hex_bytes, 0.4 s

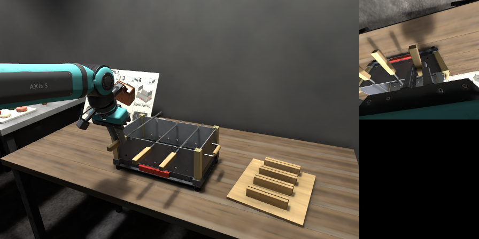R -203 378 729, 13 95 29, -91 -1 42, 15. Base. Camera 546, -1 39 92, 100 2 0

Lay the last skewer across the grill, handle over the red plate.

8467ED8BB7CF80280FFFF800800800
